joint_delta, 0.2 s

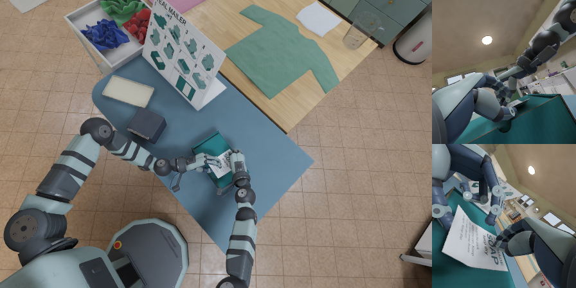R joints 94 4 47 56 -15 -9 -66, 657 104 943, 26 44 -86, 45 73 51, 0, tips 15 36 103, 18 47 105, 3 47 105, -10 48 102. L joints 88 39 34 101 -66 25 -80, 575 102 957, 60 -63 -50, -64 0 -77, 30, tips 9 -17 104, 20 -60 105, 6 -60 105, -8 -34 52. Torso joints 743. Base. Camera 412 -31 1814, 25 23 -94, 79 -61 6

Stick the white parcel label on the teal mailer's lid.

R488494497487502497497518t495480503i500500500m500500500r500500500 L513513491528500501486524t507517498i500492500m499492500r500501503 B500500500
